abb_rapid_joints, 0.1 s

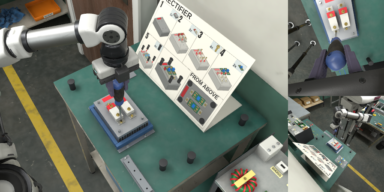R joints -97 111 65 112 61 104 -121, 560 227 237, -1 1 -100, 99 15 -1, 33. Torso joints 597. Base. Camera 429 -288 906, 23 55 -80, 93 -38 0
MoveAbsJ [-97.0,111.2,65.5,111.7,60.5,103.8,-121.4], vmax, fine, tool0;
g_MoveTo 32.9;
Set_torso [597.5];
Set_base [0.0,0.0,0.0];

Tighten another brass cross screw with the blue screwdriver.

MoveAbsJ [-95.9,109.1,64.4,111.8,62.0,105.7,-110.6], vmax, fine, tool0;
g_MoveTo 24.0;
Set_base [-0.1,-0.1,0.0];
